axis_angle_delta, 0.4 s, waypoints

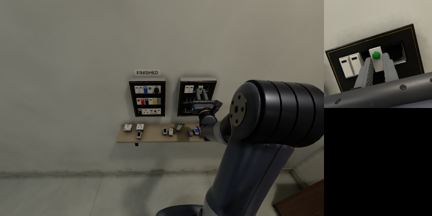R 575 -55 1108, 96 0 27, 0 -100 0, 21. Base. Camera 25 152 1459, 77 -1 -64, -2 -100 0

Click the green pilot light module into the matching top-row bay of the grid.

position: 0.6 0.0 0.1; rotation: 0.03 0.02 1.00 0.6; gripper: 1.2
base: 0.0 0.0 0.0
